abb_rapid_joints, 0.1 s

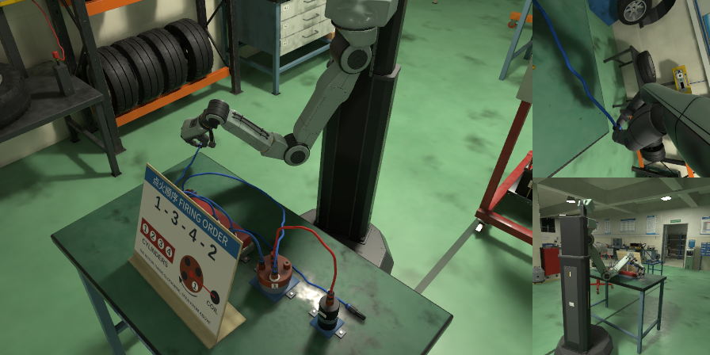R joints 50 21 112 -38 -104 -4, 308 -486 893, -47 -9 -88, 24 -97 -3, 2, tips 19 42 149, 21 72 151, 8 54 75, -14 52 67. Torso joints 553. Base. Camera 1470 389 1920, -68 -35 -64, -45 90 -1
MoveAbsJ [50.4,21.0,112.3,-37.9,-103.6,-3.7], vmax, fine, tool0;
g_MoveTo 2.2;
Set_thumb [18.9,41.7,148.5];
Set_index [21.1,71.8,150.8];
Set_middle [8.2,54.1,74.9];
Set_ring [-13.6,51.8,67.1];
Set_torso [553.3];
Set_base [0.0,0.0,0.0];

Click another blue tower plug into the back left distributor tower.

MoveAbsJ [52.5,23.1,116.4,-28.6,-106.9,-8.5], vmax, fine, tool0;
g_MoveTo 0.0;
Set_thumb [22.9,64.7,140.5];
Set_index [25.1,46.8,141.8];
Set_middle [8.2,53.9,74.3];
Set_ring [-13.6,51.9,66.9];
